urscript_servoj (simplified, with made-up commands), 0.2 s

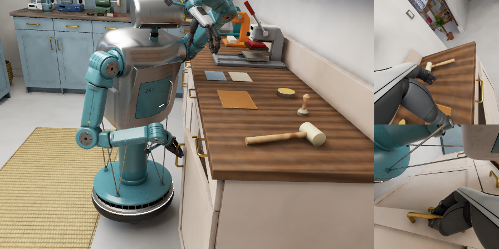R joints 15 21 -36 120 55 -72 -105, 359 -6 189, 44 40 -80, -67 74 0, 0, tips 16 44 123, 22 51 125, 6 47 123. L joints 154 3 -78 84 96 -103 82, 471 -50 718, 0 0 -100, -100 0 0, 96, tips 15 12 123, 21 -106 124, 4 -106 125. Torso joints 111. Camera 1200 -938 965, -59 68 -44, 73 68 6
right: servoj([0.2684, 0.3714, -0.6240, 2.0940, 0.9533, -1.2519, -1.8255])
right: rq_move(255)
right: set_thumb([0.016, 0.044, 0.123])
right: set_index([0.022, 0.051, 0.125])
right: set_middle([0.006, 0.047, 0.123])
left: servoj([2.6851, 0.0571, -1.3694, 1.4586, 1.6795, -1.7915, 1.4271])
left: rq_move(0)
left: set_thumb([0.015, 0.012, 0.123])
left: set_index([0.021, -0.106, 0.124])
left: set_middle([0.004, -0.106, 0.125])
set_torso([0.111])

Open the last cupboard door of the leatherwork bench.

right: servoj([0.1942, 0.4585, -0.5727, 2.1739, 1.0045, -1.2600, -1.8545])
right: set_thumb([0.020, 0.071, 0.108])
right: set_index([0.019, 0.032, 0.114])
right: set_middle([0.005, 0.041, 0.120])
left: servoj([2.6867, 0.0568, -1.3687, 1.4585, 1.6800, -1.7925, 1.4275])
